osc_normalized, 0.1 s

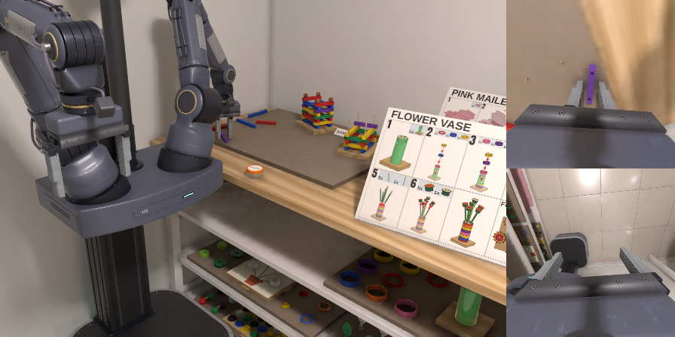R 427 -318 1089, 0 0 -100, 0 -100 0, 110. L -101 439 852, 0 0 -100, -50 -87 0, 28. Base. Camera 1147 -650 1426, -65 65 -39, 70 71 0

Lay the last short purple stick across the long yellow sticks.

[0.000, 0.000, 0.000, 0.000, 0.000, 0.000, -1.00, -0.004, 0.001, -0.002, 0.000, 0.000, 0.000, 0.83, 0.000, 0.000, 0.000]
